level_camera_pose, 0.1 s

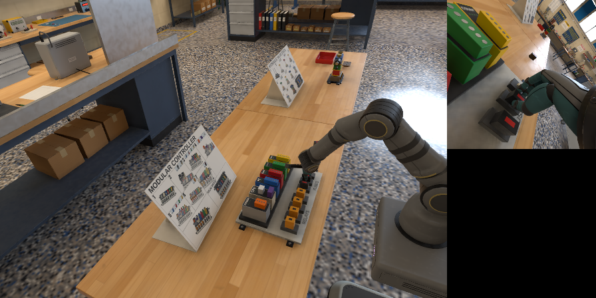R 297 837 896, 1 100 4, 43 -4 90, 11, tips 12 27 103, 19 51 105, 3 51 105. Base. Camera 889, -4 60 80, 100 7 0
R574709474501600504543496590011t500500500i500500500m500500500 B500500500

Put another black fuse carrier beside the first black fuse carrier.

R574709474501600504543496590000t501502499i500498499m500499499
